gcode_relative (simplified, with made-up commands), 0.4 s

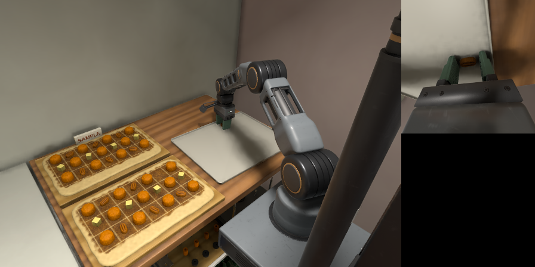R 586 -234 18, 0 0 -100, 97 -22 0, 43. Base. Camera -134 545 670, 62 -55 -56, -66 -75 1

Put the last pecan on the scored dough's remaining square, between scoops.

G91 G1 X-0.1 Y0.1 Z-0.5 A-0.1 B-0.1 C0.5 S29.9
